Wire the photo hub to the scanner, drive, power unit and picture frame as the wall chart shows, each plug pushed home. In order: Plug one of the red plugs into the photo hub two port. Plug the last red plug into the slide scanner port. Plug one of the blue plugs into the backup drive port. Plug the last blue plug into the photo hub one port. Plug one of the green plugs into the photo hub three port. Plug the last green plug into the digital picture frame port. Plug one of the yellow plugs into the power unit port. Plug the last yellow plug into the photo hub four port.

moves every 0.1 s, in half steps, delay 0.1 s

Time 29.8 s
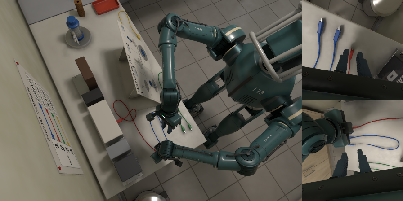C570 R532733299508593464438533571025e529675395 L527777276494600500422495437021e599697264

L502520500
L500512500
L500506498
L500502500
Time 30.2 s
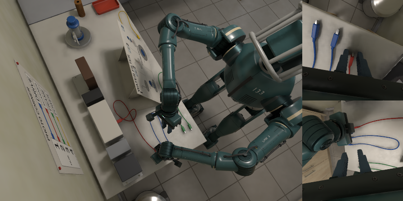C570 R532733299508593464438533571025e529675395 L527782276494600499423495437021e599701264

hold
hold
L500500500500502500479
hold
hold
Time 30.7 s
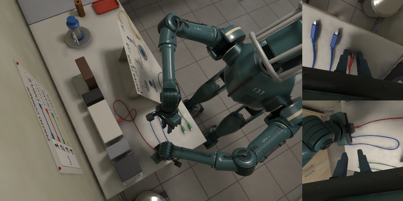C570 R532733299508593464438533571025e529675395 L527782276494600499422495438018e599701263

hold
hold
hold
L500490500500500502500
R498504498498498500500 L498480500502504504500
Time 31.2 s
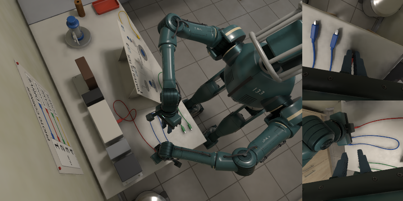C570 R532733299508593464438533571025e529675395 L527782276494600499422495438007e599701263

R495512492496496500500 L494480499509520513500
R492520487494496501500 L492486501519538524500e537500456
R492520485492496499500 L490490503522548536500e548512444
R493518489492496499500 L491490505521552542500e558526441
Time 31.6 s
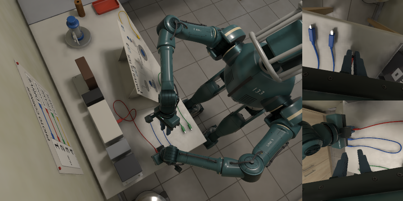C570 R531736297509592461436535569025e528677394 L526778276482598511412489454007e604699258

R491516491492496501500 L493488509519552544500e562538445
R491512491492496501500 L495480509515550549500e559542451
R493508493490496499500e495510509 L497472510512546553500
R496506496490496499500 L499464512510544555500
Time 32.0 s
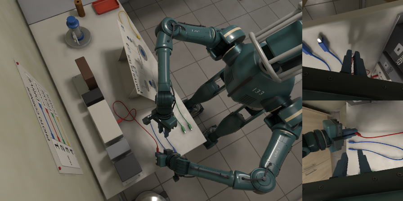C570 R529740295510589455434540564025e526681395 L524774277457584534410460486007e617707246

R496506496492496501500 L501454512506542558500
R496506496492496501500 L503448512504538558500
R497508494492496499500 L503440512502532556500
R499512492492496499500 L505440511500526552500
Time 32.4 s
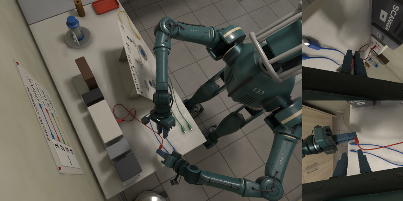C570 R528741295512586450432544559025e525683397 L525764280439559553434425508007e630718239

R503520488 L505458509498516536500
R504526485 L505480506500508516500
R503518488 L500492502501504506500
hold
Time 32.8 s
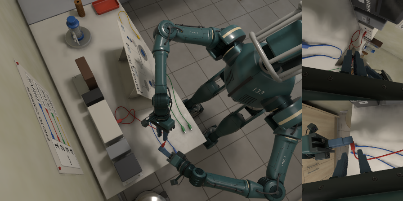C570 R528745292513584448432546557025e524686396 L526756281433545559453413514007e636725238

R500500500498500500500 L500502502
hold
hold
R504512496
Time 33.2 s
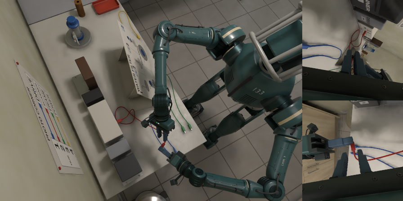C570 R528745292513584447432546557025e524686395 L526756281433545559454413515007e636726238

R509526489
R510540483502500500500
R510546477
R510540479
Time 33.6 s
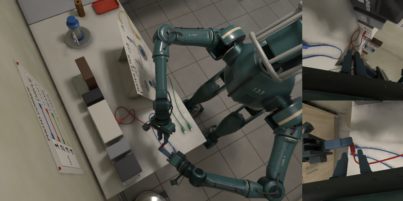C570 R530752289513584448432546557025e524689392 L526756281433545559454413515007e636726238

R506528483
R503516490
R501510494
hold
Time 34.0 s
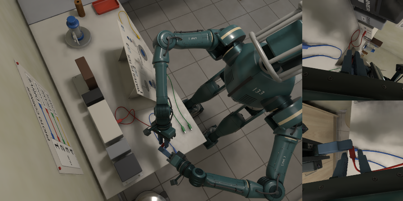C570 R531758285513584448432546557025e524692388 L526756281433545559454413515007e636726238

hold
R500500500500500500475
hold
hold
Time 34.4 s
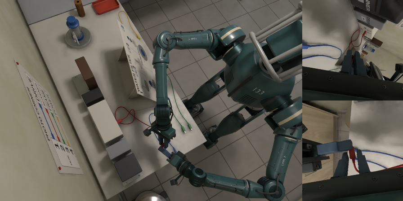C570 R531758285513584448432546557017e525692387 L526756281433545559454413515007e636726238

hold
hold
hold
L500500500500500500510
L500500500500500500509
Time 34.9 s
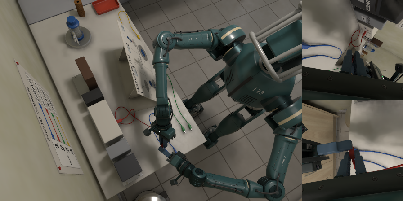C570 R531758285513584448432546557012e525692387 L526756281433545559454413515007e636726238

hold
hold
L506496495
L517488486
R496502498502500502500 L533476470e536480484
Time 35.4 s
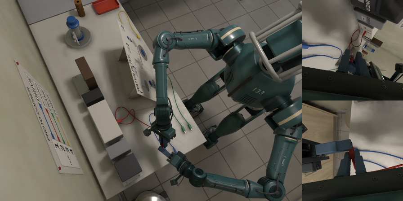C570 R532758285513584448432546557012e525692387 L526756281433545559454413515016e637725238

R491506493503502506500e506488485 L553464450
R471522477510514515500 L557466447
R441544456521528530500 L546476459
R424554446526538539500 L527490473
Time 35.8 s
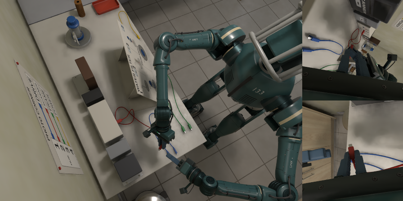C570 R529760283506587450432540561012e526690382 L536749272433545559454413515016e648721234

R424548448525542546500 L512500485
R435536457519536544500e563526394 L506502495
R450526469512526535500e543544431 L502504498
R468520483506516521500e524540461
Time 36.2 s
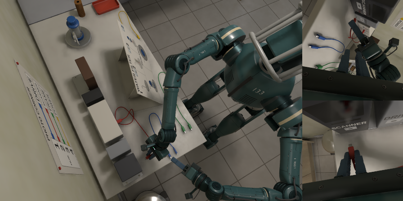C570 R513771272468590470445508583012e539692358 L540748268433545559454413515016e652721234

R483514492503508510500e510530483
R494506497
R498504500
R498500500
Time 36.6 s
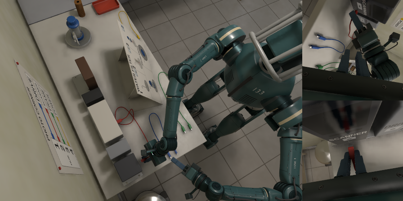C570 R509774270457587476451500587012e542699353 L540748268433545559454413515016e652721234

hold
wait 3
R496500498
R492500497
R491500495
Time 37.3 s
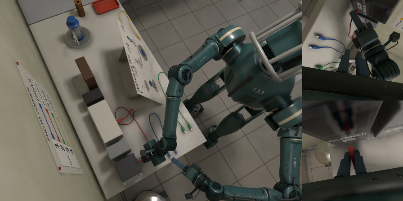C570 R508774269457587476451500587012e542699353 L540748268433545559454413515016e652721234

R493500495498500500500
R493500495
R491500495
R493500495
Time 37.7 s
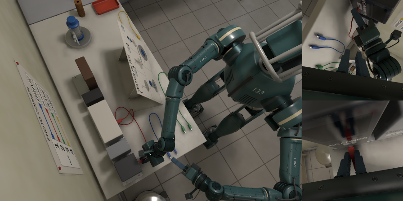C570 R506774268457587475451500587012e542700352 L540748268433545559454413515016e652721234

R491500495
R489500495
R485500494
R483500492
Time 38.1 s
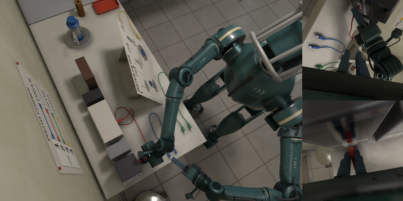C570 R505774268458587476451500587012e543702351 L540748268433545559454413515016e652721234

R481500492
R487500493
R496500498
R500500500
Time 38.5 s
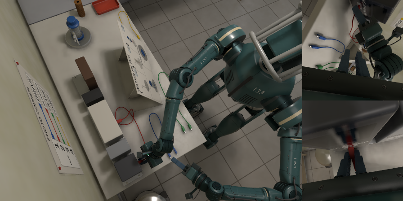C570 R505774267457587476451500587012e544703350 L540748268433545559454413515016e652721234

R502500502
hold
hold
R504500502500500500510
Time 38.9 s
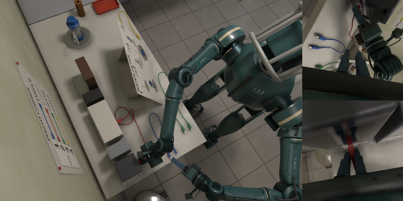C570 R505774267457587475451500587012e543702351 L540748268433545559454413515016e652721234

R504500502500500500509
hold
hold
hold
R500496500
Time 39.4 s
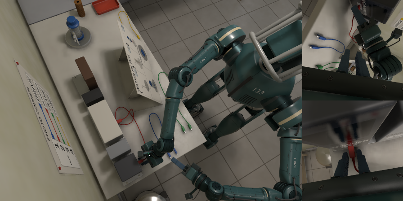C570 R505774268457587475451500587021e543702351 L540748268433545559454413515016e652721234

R500490500
R500476504 L500500500500500498500
R501462508 L500500500500498496500
R501448528500500498500 L500502498500492482500
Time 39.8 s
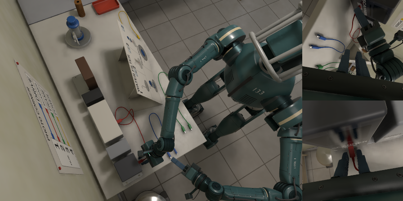C570 R505770268457587475451500587021e542700352 L540748268434546559453413515016e651721234

R502442552500498496503 L501504494498486466504
R504450554497494494500 L504508498497482454500
R507468542497492492500 L508512501496476448500
R507482529499492490500 L509518505494470446500e460440504
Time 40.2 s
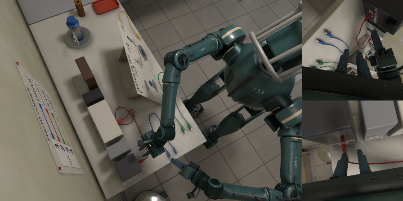C570 R506759278460588473448503585024e536688363 L540750268442564551430429509020e648714233

R509486523499490488500 L511522511492466445500e453438511
R510486515497490488500 L512524517490462445500
R511488511497488488500 L515526523488460447500
R511490507496488486500 L515530528484456449500
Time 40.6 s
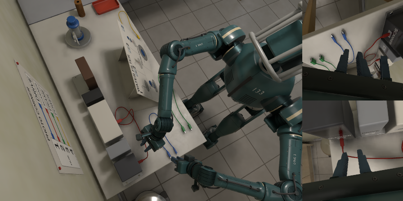C570 R508756282470590468443509581024e532686371 L543755271462586534407464490020e638702235

R512492503494488487500 L516534534480454450500
R512492499494488487500 L516534538479456454500
R512494499495488489500 L516534538478460462500e429470548
R508496497495492491500 L514528533481468474500
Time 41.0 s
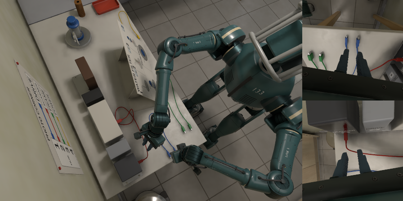C570 R510754283482591463437518575024e529687376 L546762278488599512408494461020e623694243

R506498497497494494500 L509518525488478483500
L506510513495490491500
hold
L500500502500500500500
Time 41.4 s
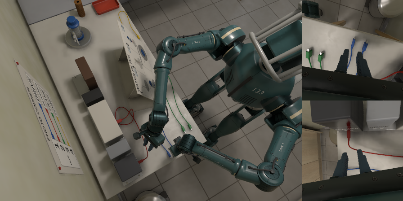C570 R511753282487591460435522572024e528689377 L548766283499600503414500449020e614691250

hold
L500500500
L503508494
L507518487498502502500
L510534481498502504500
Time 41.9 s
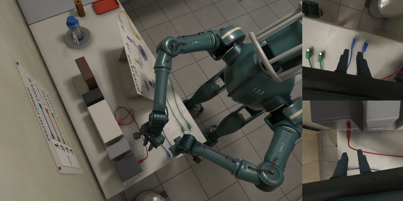C570 R511753282486591461435522572024e528689377 L549766282499600503414500449020e614691250

L511548477498502504500
L512554481
L507548489498500502500e502516496
L502536496
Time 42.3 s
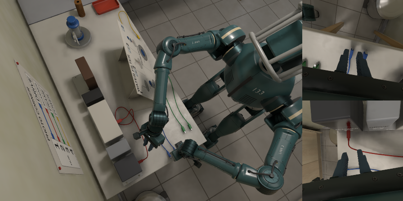C570 R511753282486591461435522572024e528689377 L551776278496600502413497451020e617696247

L500522500
L500514500
L500508500
hold
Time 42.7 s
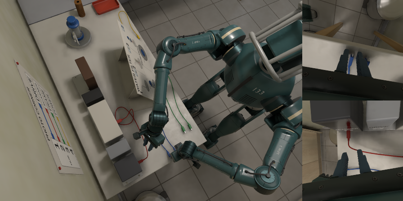C570 R511753282486591461435522572024e528689377 L551782277495600501413496450020e616698247

hold
L500500500500500500480
hold
hold
